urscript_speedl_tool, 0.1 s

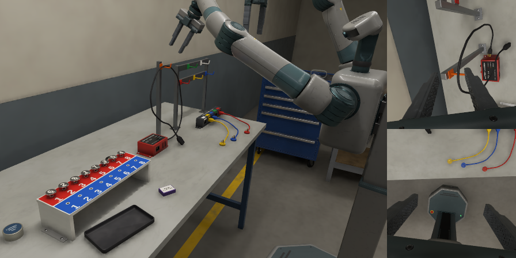R 275 72 1408, 0 100 0, 61 0 79, 128. L -74 163 1467, -45 86 23, 77 50 -40, 50. Camera 662, 2 37 93, 100 -5 0

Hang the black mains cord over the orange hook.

speedl(in_tool([-0.003, -0.006, -0.001, 0.00, 0.00, 0.00]), a=5) # right
rq_move(0) # right
speedl(in_tool([-0.004, 0.088, -0.096, 0.03, 0.00, 0.00]), a=5) # left
rq_move(154) # left
